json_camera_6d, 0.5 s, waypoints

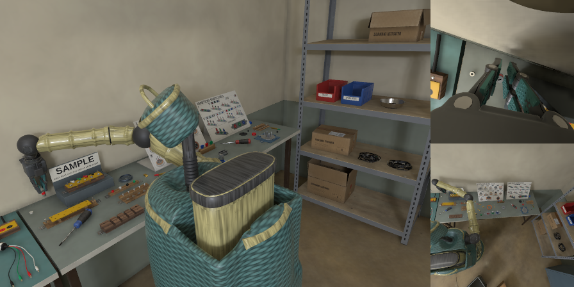R -817 203 1311, -11 86 51, 67 -32 68, 15. Base. Camera 735, -6 -92 -39
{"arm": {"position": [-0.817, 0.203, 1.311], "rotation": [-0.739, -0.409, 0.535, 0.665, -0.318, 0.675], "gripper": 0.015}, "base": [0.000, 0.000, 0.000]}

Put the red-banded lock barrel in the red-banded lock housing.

{"arm": {"position": [-0.744, 0.163, 1.255], "rotation": [-0.692, -0.426, 0.583, 0.716, -0.306, 0.627], "gripper": 0.010}, "base": [0.000, 0.000, 0.000]}
